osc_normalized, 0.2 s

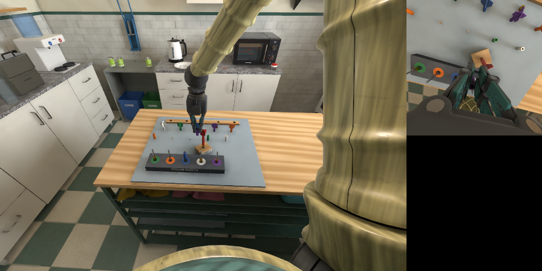R 681 -235 176, 1 0 -100, -42 -91 0, 12. Base. Head -23 41. Camera 128 -33 635, 70 -29 -66, -38 -92 0

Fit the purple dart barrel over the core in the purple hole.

[-0.263, -0.144, 0.052, 0.000, 0.000, 0.000, 0.99, 0.000, 0.000, 0.000, 0.000, 0.000]
